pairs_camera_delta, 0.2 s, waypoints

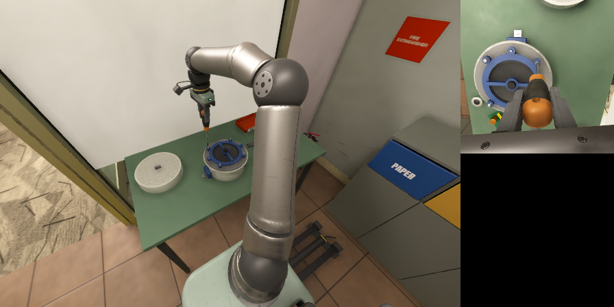R -109 -155 719, 0 68 73, -61 -58 54, 31. Base. Camera 722, 0 -68 -73

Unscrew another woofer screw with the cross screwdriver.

position x=+0 y=+2 z=+0 rotation rx=+0.0 ry=+20.1 rz=+21.5 grip=-10
